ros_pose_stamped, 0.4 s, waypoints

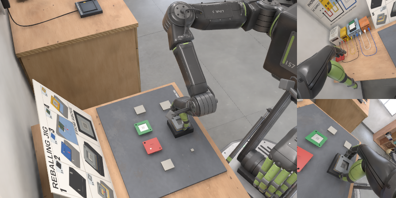R 419 -222 53, 1 -1 -100, -30 -95 1, 52, tips 15 14 124, 24 80 125, 6 80 125, -10 43 56, -22 42 51. L 483 162 286, 0 0 -100, -100 0 0, 96, tips 15 12 123, 21 -106 124, 4 -106 125, -13 -107 122, -28 -104 102. Camera 939 278 960, -41 -54 -74, -78 63 -3
right_pose: {position: {x: 0.4190, y: -0.2215, z: 0.0531}, orientation: {x: 0.989, y: -0.151, z: 0.004, w: 0.003}}
right_gripper: {position: 0.0515}
right_thumb: {thumb_x: 0.0148, thumb_y: 0.0137, thumb_z: 0.1240}
right_index: {index_x: 0.0239, index_y: 0.0801, index_z: 0.1250}
right_middle: {middle_x: 0.0059, middle_y: 0.0803, middle_z: 0.1250}
right_ring: {ring_x: -0.0100, ring_y: 0.0431, ring_z: 0.0557}
right_little: {little_x: -0.0218, little_y: 0.0418, little_z: 0.0507}
left_pose: {position: {x: 0.4827, y: 0.1625, z: 0.2862}, orientation: {x: 0.707, y: -0.707, z: 0.000, w: 0.001}}
left_gripper: {position: 0.0960}
left_thumb: {thumb_x: 0.0150, thumb_y: 0.0119, thumb_z: 0.1231}
left_index: {index_x: 0.0211, index_y: -0.1056, index_z: 0.1242}
left_middle: {middle_x: 0.0040, middle_y: -0.1062, middle_z: 0.1253}
left_ring: {ring_x: -0.0126, ring_y: -0.1069, ring_z: 0.1215}
left_little: {little_x: -0.0282, little_y: -0.1043, little_z: 0.1022}

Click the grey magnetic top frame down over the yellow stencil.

right_pose: {position: {x: 0.4191, y: -0.2222, z: 0.0565}, orientation: {x: 0.989, y: -0.146, z: 0.003, w: -0.001}}
right_gripper: {position: 0.0367}
right_thumb: {thumb_x: 0.0159, thumb_y: 0.0250, thumb_z: 0.1234}
right_index: {index_x: 0.0235, index_y: 0.0741, index_z: 0.1244}
right_middle: {middle_x: 0.0056, middle_y: 0.0753, middle_z: 0.1242}
right_ring: {ring_x: -0.0101, ring_y: 0.0434, ring_z: 0.0555}
right_little: {little_x: -0.0213, little_y: 0.0414, little_z: 0.0515}
left_pose: {position: {x: 0.4833, y: 0.1624, z: 0.2859}, orientation: {x: 0.707, y: -0.708, z: -0.001, w: 0.001}}
